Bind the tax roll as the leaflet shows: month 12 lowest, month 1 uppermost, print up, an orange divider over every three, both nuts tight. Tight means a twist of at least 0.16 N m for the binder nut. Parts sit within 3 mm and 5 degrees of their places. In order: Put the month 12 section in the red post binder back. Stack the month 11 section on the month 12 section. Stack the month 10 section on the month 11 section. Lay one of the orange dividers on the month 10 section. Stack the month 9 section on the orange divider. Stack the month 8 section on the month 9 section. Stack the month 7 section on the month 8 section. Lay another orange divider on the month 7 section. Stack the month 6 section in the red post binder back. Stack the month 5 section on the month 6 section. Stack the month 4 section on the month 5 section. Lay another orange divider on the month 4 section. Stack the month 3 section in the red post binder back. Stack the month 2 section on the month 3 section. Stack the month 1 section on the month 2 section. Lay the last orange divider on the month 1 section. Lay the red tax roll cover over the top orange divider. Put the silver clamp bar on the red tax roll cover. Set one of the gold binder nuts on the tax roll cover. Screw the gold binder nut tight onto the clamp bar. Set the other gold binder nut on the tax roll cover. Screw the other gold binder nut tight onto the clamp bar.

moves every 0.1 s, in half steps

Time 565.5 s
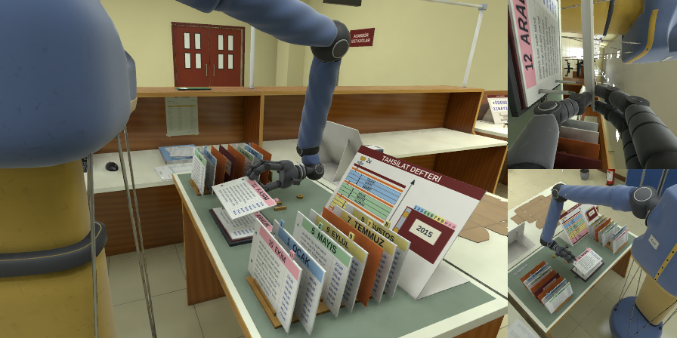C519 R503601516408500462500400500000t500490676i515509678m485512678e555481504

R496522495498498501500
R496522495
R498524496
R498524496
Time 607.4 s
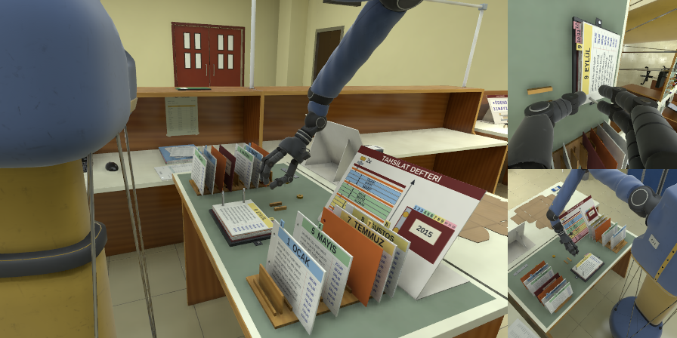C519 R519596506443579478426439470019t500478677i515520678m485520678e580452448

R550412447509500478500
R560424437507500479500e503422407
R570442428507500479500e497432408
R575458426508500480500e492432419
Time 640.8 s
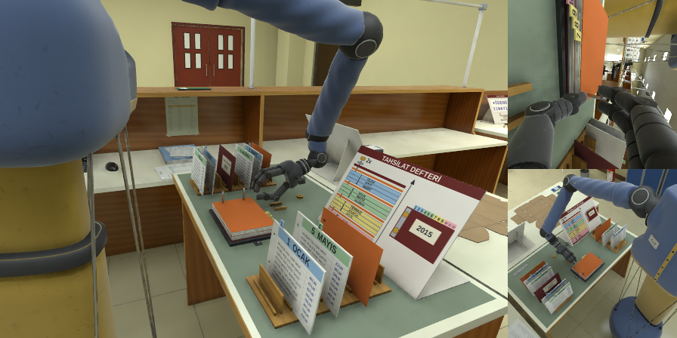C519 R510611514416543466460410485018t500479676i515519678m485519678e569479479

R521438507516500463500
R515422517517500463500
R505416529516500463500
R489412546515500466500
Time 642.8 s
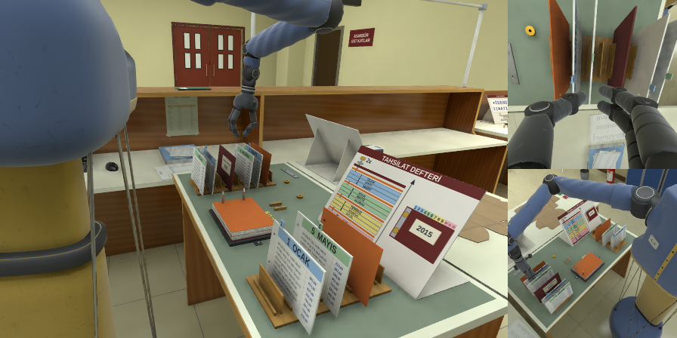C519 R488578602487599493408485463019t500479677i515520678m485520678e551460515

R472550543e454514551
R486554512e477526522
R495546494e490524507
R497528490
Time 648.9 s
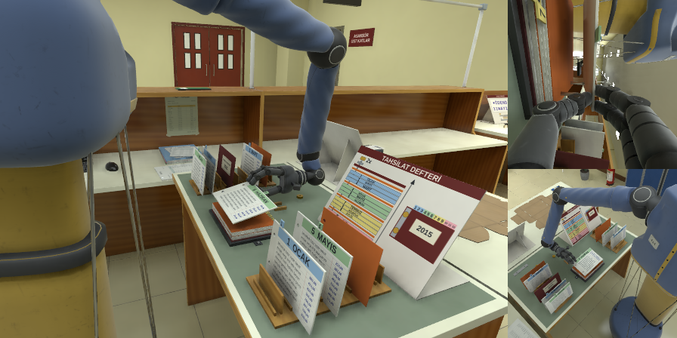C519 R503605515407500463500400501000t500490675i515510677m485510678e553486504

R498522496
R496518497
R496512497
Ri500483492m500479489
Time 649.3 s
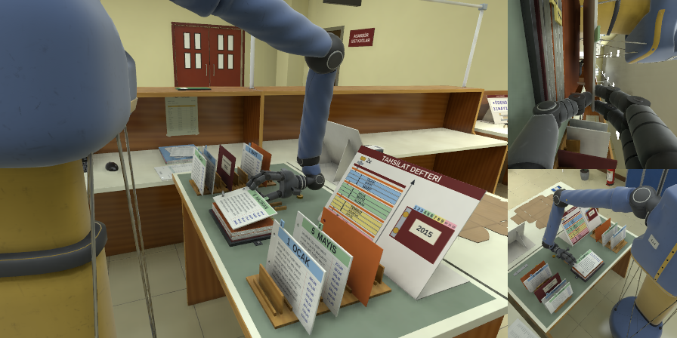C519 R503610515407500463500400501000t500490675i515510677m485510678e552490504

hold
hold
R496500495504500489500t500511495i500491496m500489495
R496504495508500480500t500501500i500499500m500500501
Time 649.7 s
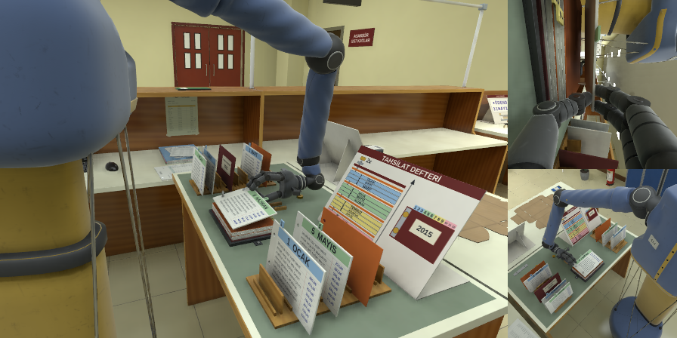C519 R503610515407503463497400500000t500490675i515510677m485511678e553489503

R499508494511500472500t500498500i500502500m500501500
R503510492511500468500t500497500i500503500m500502500
R510502493511500472500t500497500i500504500m500502499
R520492495510500475500t500493500i500507500m500508499
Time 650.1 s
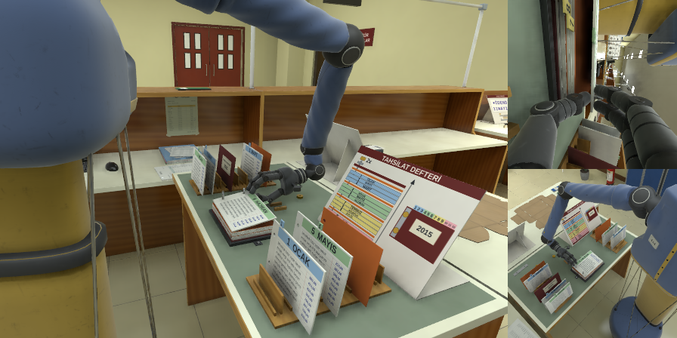C519 R504613514410523464478403493005t500486676i515513678m485513678e563484490

R526486498512500474500t500491500i500507500
R531482500512500470500t500492500m500505500
R528464502513500467500
R521444501515498466500t500500501
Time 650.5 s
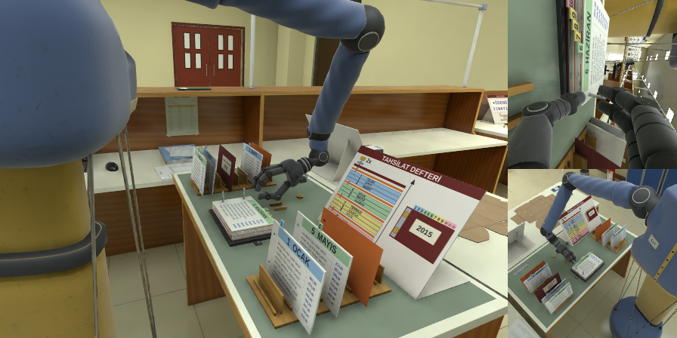C519 R511610515417544467459410485021t500476676i515519678m485520678e571472477

R516434492515498466500
R512432483515498466500t500502500
R507432463515500466500
R502432445515500466500
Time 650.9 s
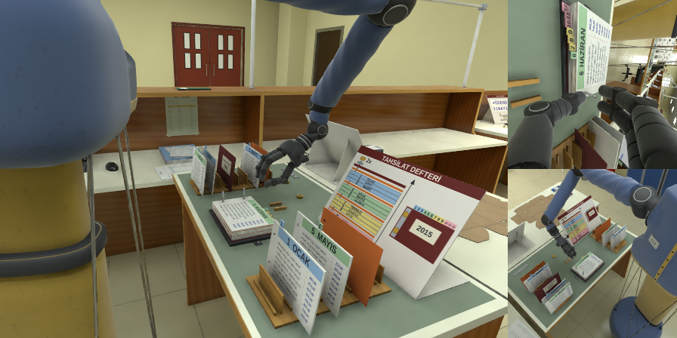C519 R514597512431567472438425475019t500478677i515520678m485520678e579457456

R502434426515500466500
R503438416513500467500
R508446407512500470500e505456373
R512454403511498472500
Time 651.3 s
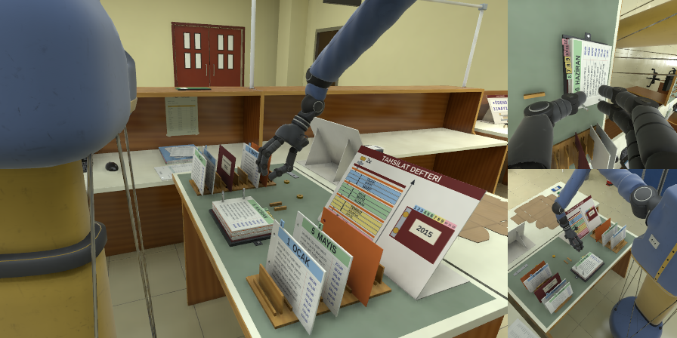C519 R515586498447582479424443469019t500478676i515520678m485520678e582445428

R518462400510500475500
R525468396508500476500
R528472397507500479500e480452387
R526476398508500480500e473456386
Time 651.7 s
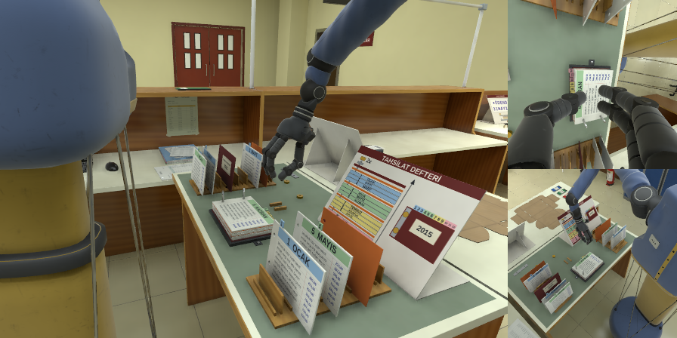C519 R521579474465593486414463465019t500478676i515520678m485520678e579435403

R526478398508500480500e467452391
R529480395506500479500e462446391
R530484397506500481500e456448397
R528494397505500482500e454454398
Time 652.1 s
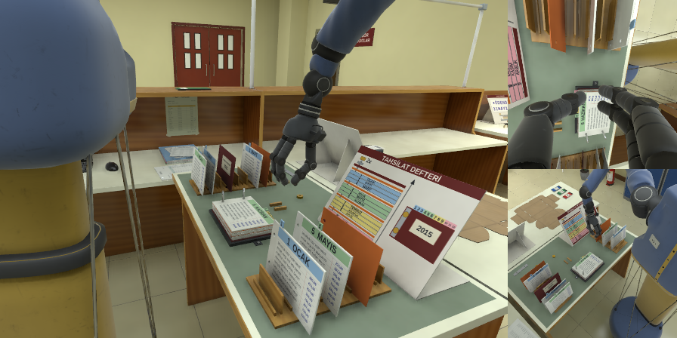C519 R528575453479597492410477464019t500478676i515520678m485520678e571424379

R529506401504500485500e455464413
R529520408504502489500e458474423
R522534431503502492500e474494452
R509546455e493516481
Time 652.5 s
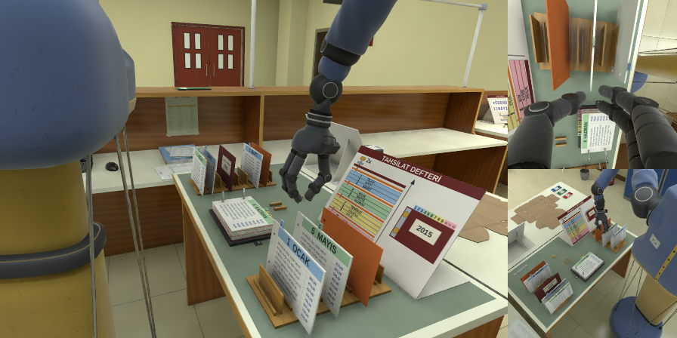C519 R534579434487599495408486464019t500478676i515520678m485520678e562418363

R499548480e509526505
R496540495499500498500e514528515
R496522500
R495506503
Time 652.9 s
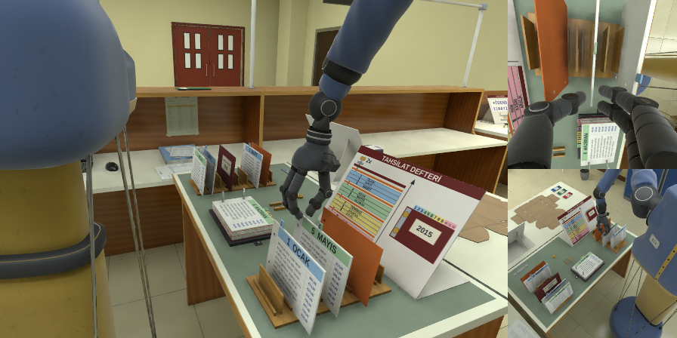C519 R534588431488599494408487464019t500478676i515520678m485520678e564423364

hold
hold
hold
hold
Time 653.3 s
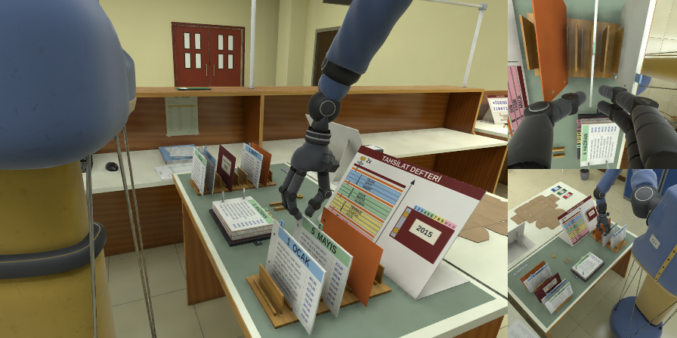C519 R534587431488599494408487464019t500478676i515520678m485520678e564423364

R500498504
R501498506
hold
hold
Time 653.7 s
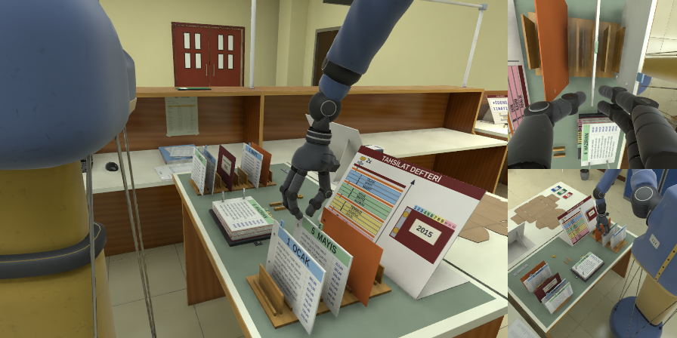C519 R534588432488599494408487464019t500478676i515520678m485520678e564423365

Rm500499500
R496504500500498500500t500505500i500496500m500495500
R496508500
R496510502502498499500t500505500m500495500
R496508502t500505500i500496500m500495500
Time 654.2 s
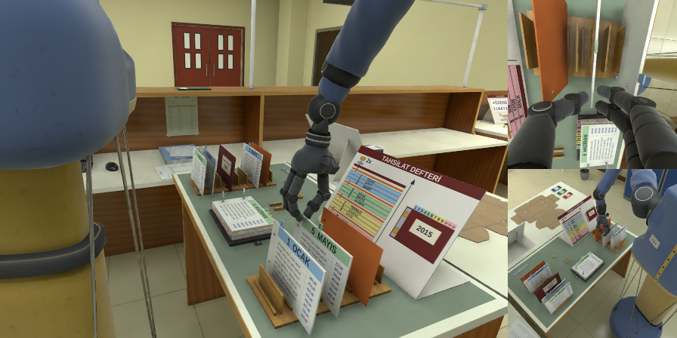C519 R534589432488599495408487463010t500483676i515516678m485515678e565424366

R496506502t500505500i500496500m500495500
R496504502t500505500i500496500m500495500
R498502501t500505500i500496500m500495500
R498500501t500499500i500496501m500499500
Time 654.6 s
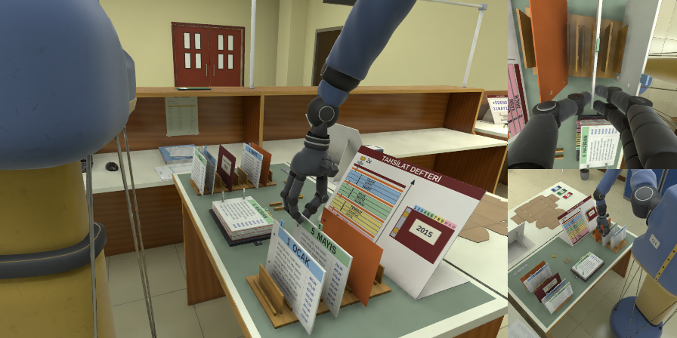C519 R534591432488599495408487462001t500488677i515512678m485511679e565425366

Rt500501499i500501500m500498499
Rt500510495i500494497m500491496
R498494501t500520491i500488494m500485493
R501478502499500503500t500525487i500482491m500480490e494492487
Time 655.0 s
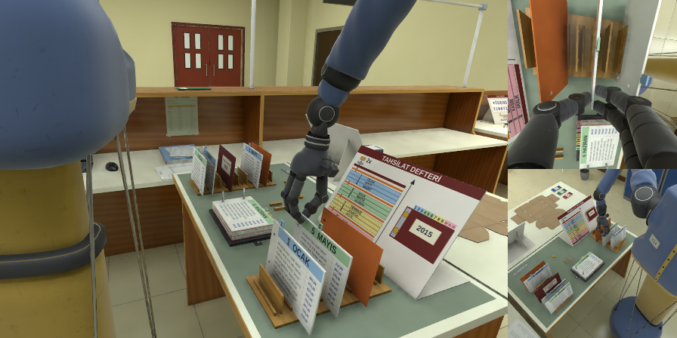C519 R534590432488599495408487462000t500490676i515511678m485510678e565425366

R502456504t500523488e488480484
R503434512e484466486
R501416520498500501500e483456488
R494408538e490460503
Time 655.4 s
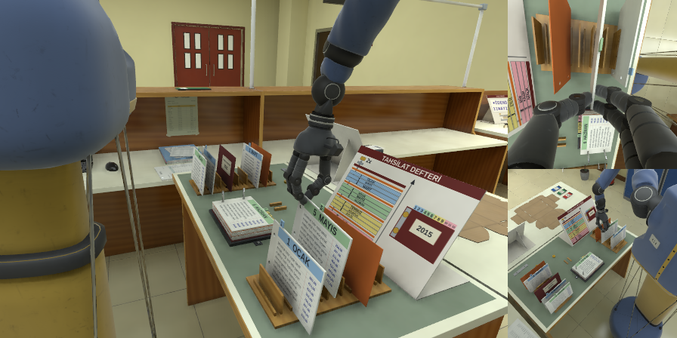C519 R535576435487599495408486462000t500490676i515511677m485509677e561418362

R489406554499500503500e497468517
R485410565497500504500e507476523
R484412568e510482529
R484410568497500504500e510484531
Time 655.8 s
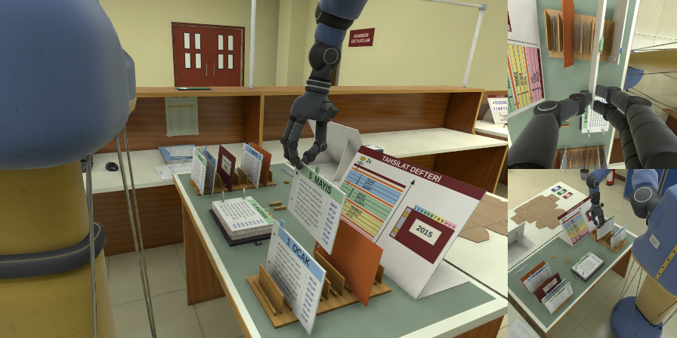C519 R532557447485599494409484462000t500490676i515511677m485509677e561411364

R482414569498500505500e512488534
R474430579495500513500e528506557
R468452589491500522500e546528589
R464478600486500531500e558544614
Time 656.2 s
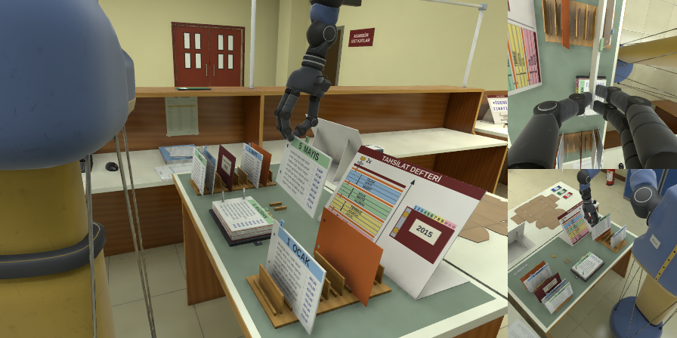C519 R527544464475596490411473463000t500490676i515511677m485509677e566411375

R464496600484500535500e558552623
R463506598484500537500e551560627
R462510594484500537500e545562623
R462520586486500536500e535564621
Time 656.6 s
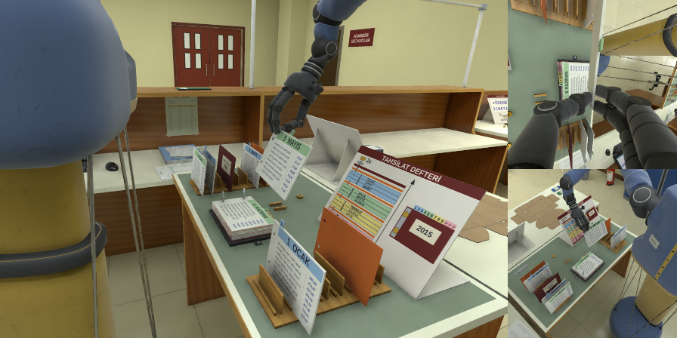C519 R520546483451585480422447468000t500490676i515511677m485510677e577423400

R462530581486500536500
R464544573486500536500
R468554567485500534500
R469566564485500534500
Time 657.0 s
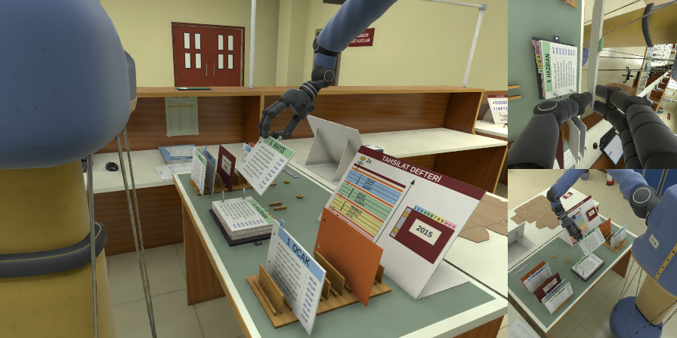C519 R512556499431567472438426475000t500490676i515511677m485510678e581436425

R470572561486500536500
R472576556486500536500
R473576549485502534500
R476572538486502531500t500521489i500481491m500481492
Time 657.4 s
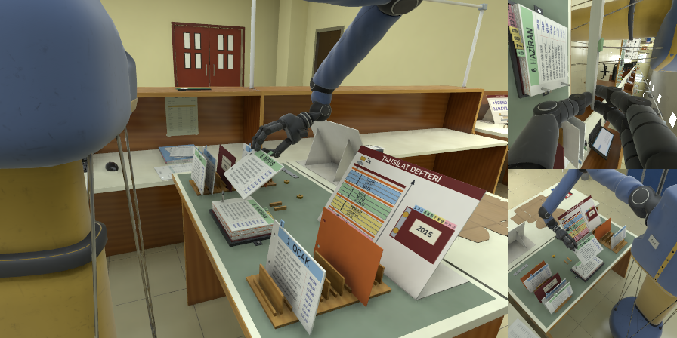C519 R507570510418546466457411483000t500490676i515511677m485510678e580454451

R482572527488500530500
R486566516489500528500e461590612
R488560508488500526500e451578613
R492552506489500523500e439568621
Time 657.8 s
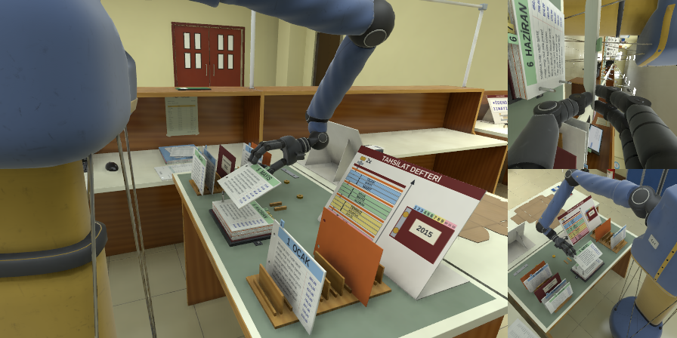C519 R505585514410522463479402492000t500490676i515510677m485511678e573471473

R490542503491500518500e439554621
R492528502495500512500
R489522496495500509500
R489522496495500509500
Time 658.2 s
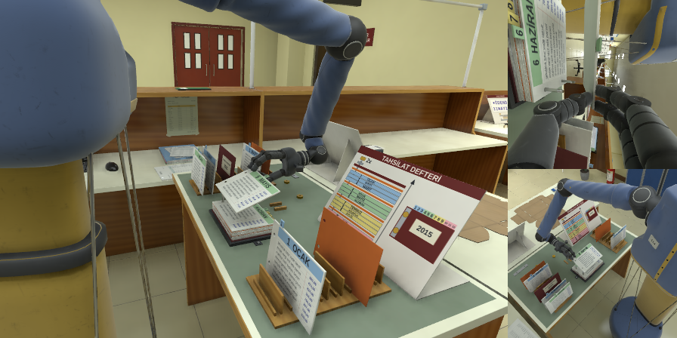C519 R504592515408512463489401496000t500490676i515510677m485511679e563479491

R489520496495498509500
R491518500495498509500
R492522497494498510500m500479490
R494530496493500512500e449526559
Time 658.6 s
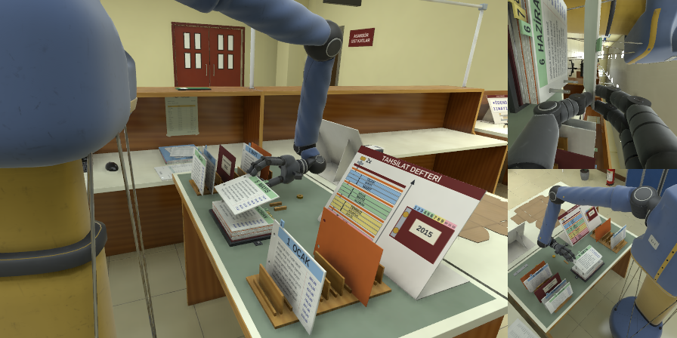C519 R504597516407504462496400499000t500490676i515510677m485511679e551480510

R494524496495500512500e462530536
hold
hold
hold
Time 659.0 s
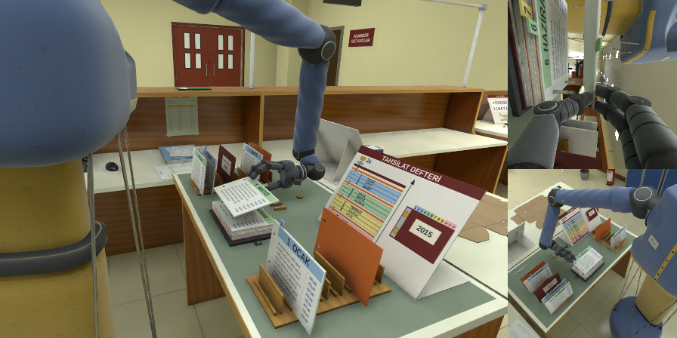C519 R504600516407499462500400501000t500490676i515510677m485511679e547483513

hold
hold
hold
hold
R496496493
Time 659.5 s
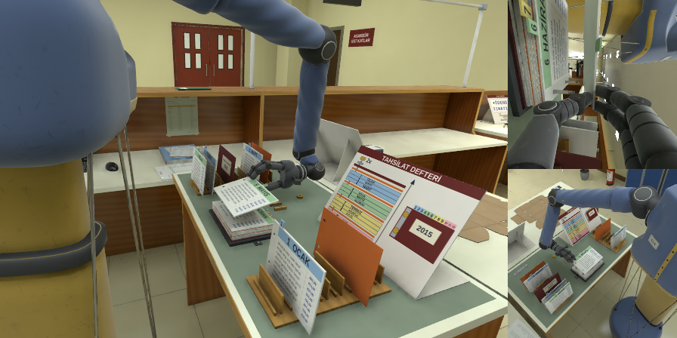C519 R503600516407500462500400501000t500490676i515510677m485511679e548483513

R496496491
hold
hold
hold
R496506500
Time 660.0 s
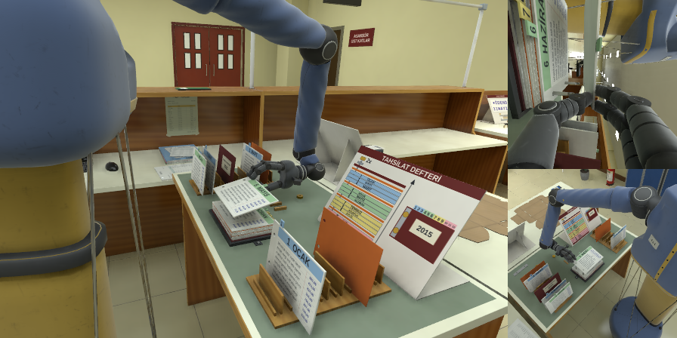C519 R503600515407500462500400501000t500490676i515510677m485511679e548483512

R494516501e487524506
R494522501e487530502
R496522497e489528501
R498520496e489526501
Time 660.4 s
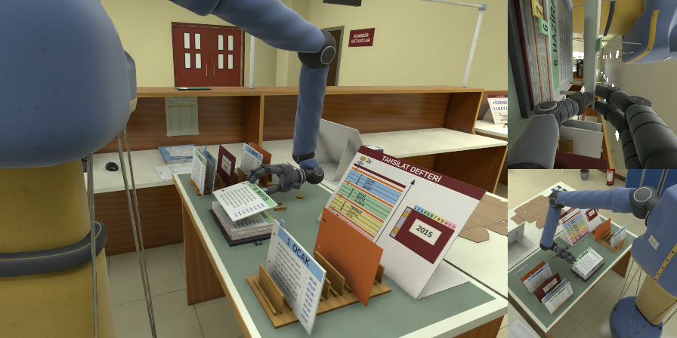C519 R503604516407499462500400501000t500490676i515510677m485510679e547487512

R498520496e489526501
R496522497e489526501
R496520497e488528499
R498512496t500520490m500478489
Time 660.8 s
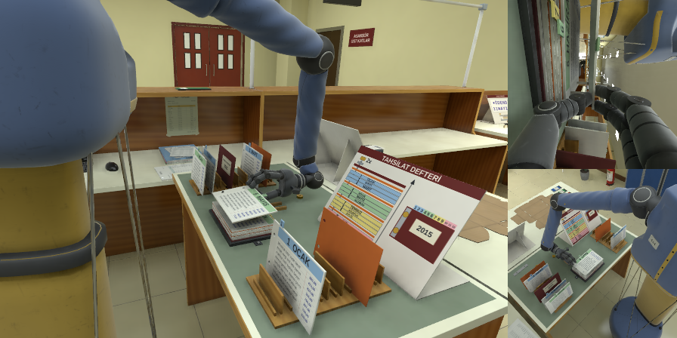C519 R503609516407499462501400501000t500490675i515510677m485510678e546491511

hold
hold
hold
R495500494505500491500t500510496i500490496m500489496e515498481
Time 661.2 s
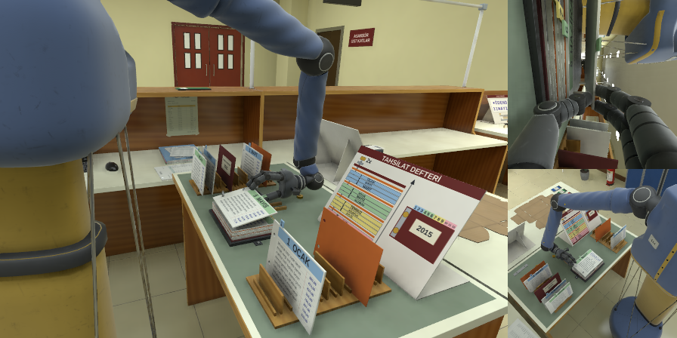C519 R503610516407499462500400501000t500490675i515510677m485510678e546492511

R493504495507500483500t500501500i500499500m500499500e538488455
R495502494507500479500t500499500i500501500m500501500
R497500495507500479500t500497500i500503500m500502500
R501498493507500479500t500497499i500504499m500503499
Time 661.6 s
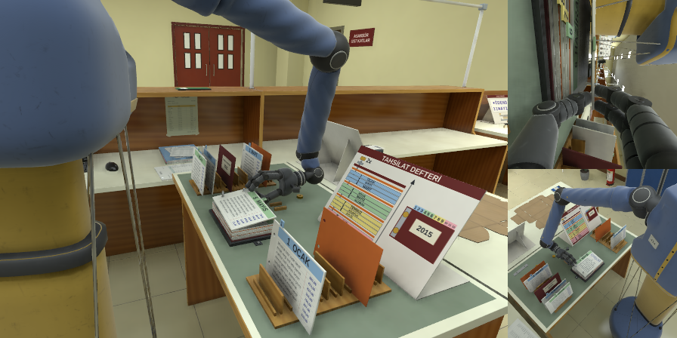C519 R503611515408513462488401496002t500488676i515512678m485513679e556488500

R505496491508500480500t500492500i500508500m500508499
R509492491508500480500t500491500i500506500
R516490492508500480500t500491501i500504501m500505500
R525488497511500477500t500494501m500501500
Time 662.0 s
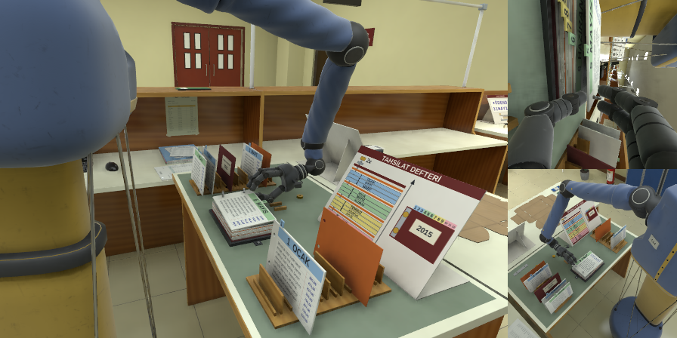C519 R505611514411528463474404490019t500478676i515519678m485520678e564483487

R530484498513500471500
R528462502515502466500
R519440506516502463500t500502500
R506426513516502463500t500503500
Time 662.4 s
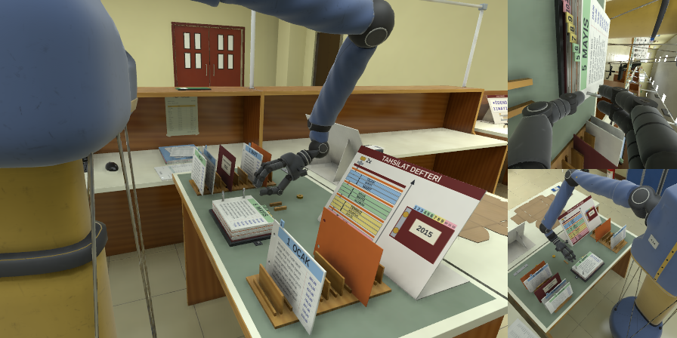C519 R511605515420551468453414482022t500476677i515520678m485520678e574469470

R491424518515500466500
R468420529515500466500
R444418541513500467500
R432418547514500469500
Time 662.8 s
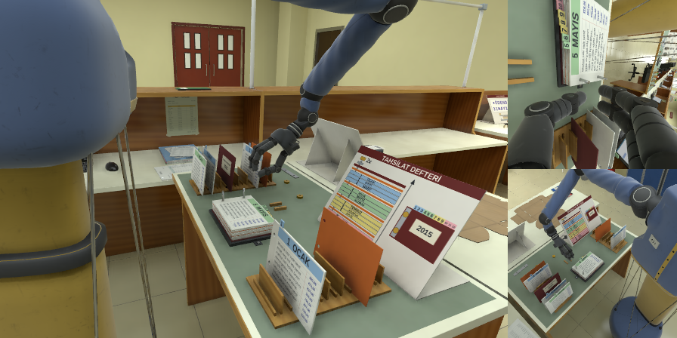C519 R506590522435572474433430474019t500478677i515520678m485520678e578457458

R428420549512500470500
R424426550513500471500
R421438557511498472500
R417454563510498475500
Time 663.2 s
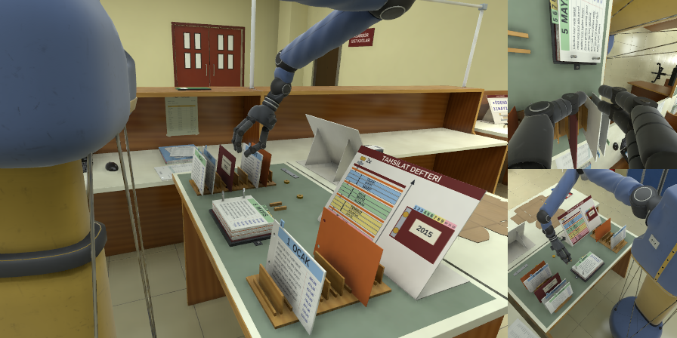C519 R491576533453586481420449468019t500478677i515520678m485520678e578456461

R415470568509500478500
R413484572508500480500
R415496573507500483500e456524611
R416500574506500484500
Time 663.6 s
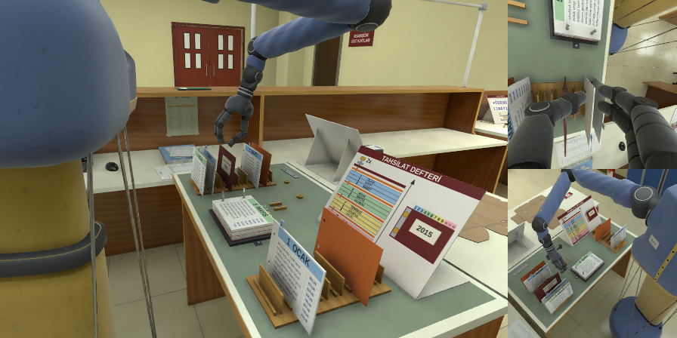C519 R475573549466593486414463465019t500478677i515520678m485520678e570461482

R416502574507500483500
R415504573507500483500
R413504573508500485500
R416504574508500485500e425518606
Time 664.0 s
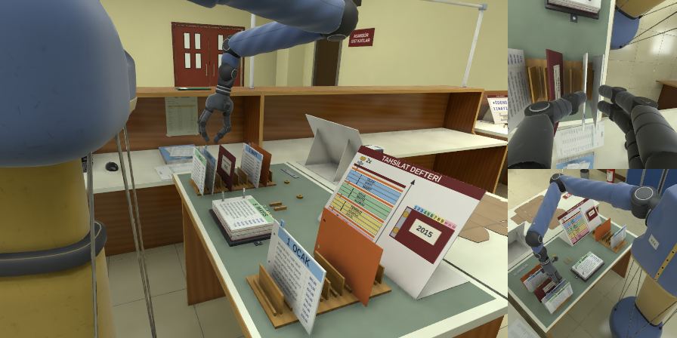C519 R460574563475596490411473464019t500478677i515520678m485520678e557466506

R419506575507500483500e417508608
R425512579506502486500e413488605
R436522578504502489500e419492589
R456536560503502492500e435508563
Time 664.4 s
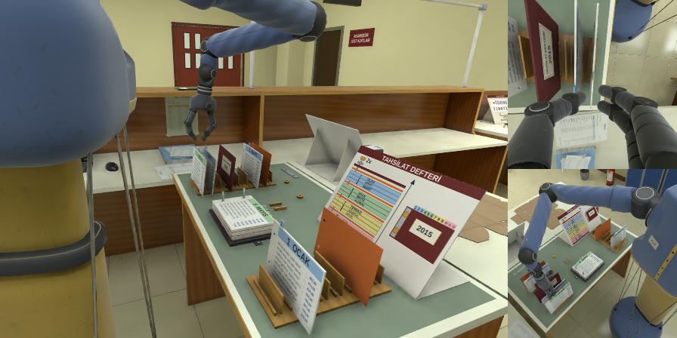C519 R443578582486599493408484464019t500478677i515520678m485520678e539466527

R473548536
R487550511
R495542494
R499524489
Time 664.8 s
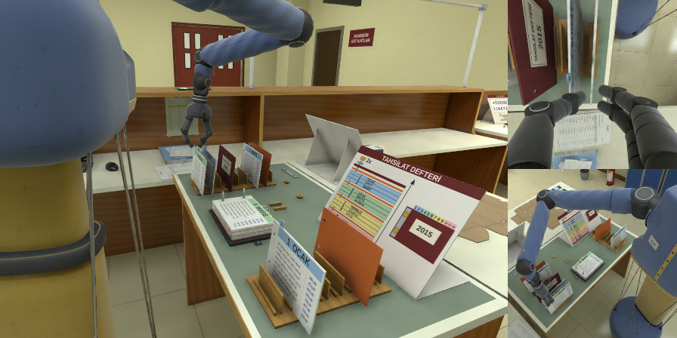C519 R439588587488599494408486464019t500478677i515520678m485520678e533470532

R499508494
hold
hold
R499502498502498499500t500505500i500496500m500495500
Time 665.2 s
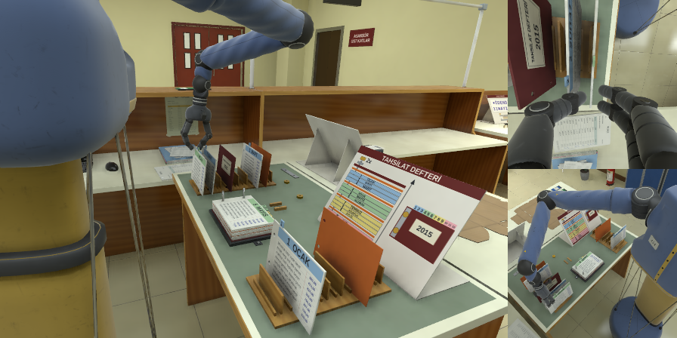C519 R439589586488599494408486464019t500479677i515519678m485520678e533471532

R499506498i500495500
R499508498t500506500i500495500m500495500
R499508498t500506500i500495500m500494500
R496506497t500506500i500495500m500495500
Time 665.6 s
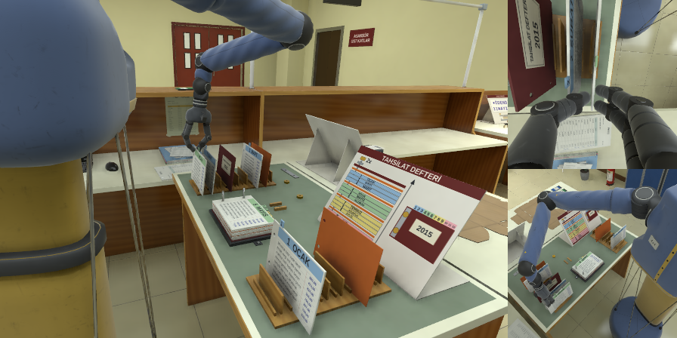C519 R439592587488599495408487463004t500486677i515513678m485513678e533472532

R496504497t500506500i500495500m500494500
Rt500501500i500494500m500494500
Rt500505497i500496498m500496498
Rt500515492i500489494m500489494
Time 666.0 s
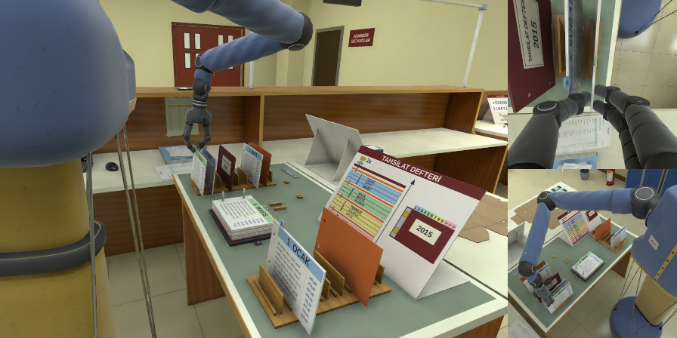C519 R439592587488599495408487463000t500488677i515511679m485511679e533473532

Rt500524487i500483491m500483491
R499494498t500524487i500482491m500482491
R501476497
R504454498501498502500
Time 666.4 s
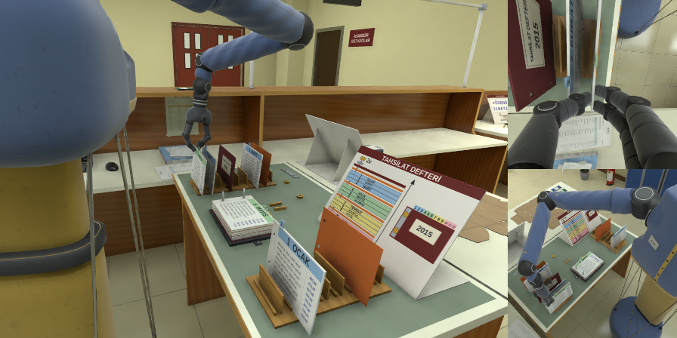C519 R439590587488599495408487463000t500490676i515510678m485510678e533472532

R510430493
R516414483e529458481
R523404469498500501500e536456473
R529404455e544456463
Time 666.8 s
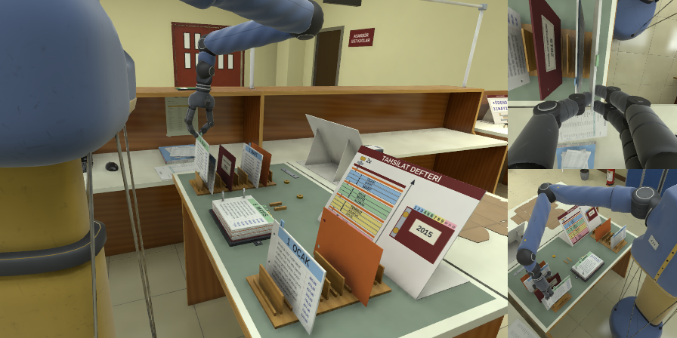C519 R444572582486599495408486462000t500490676i515510678m485510678e539464527

R533408444496500502500e549462454
R534408441497500504500e551462449
R534408441e548464448
R535412440495500504500e551462440
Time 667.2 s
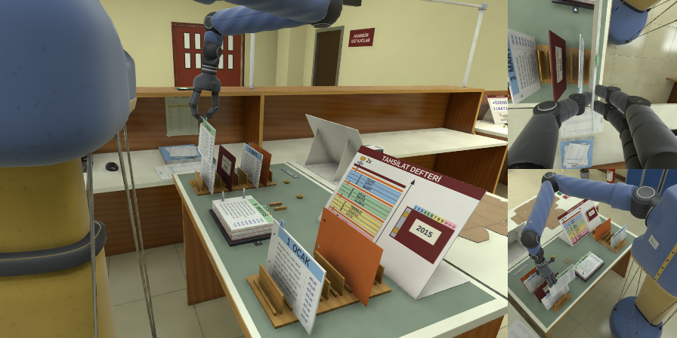C519 R451554571484599495409484462000t500490676i515510678m485510678e550456516

R544430432492498511500
R556452424488498521500
R566476416485500529500
R570496415484500535500
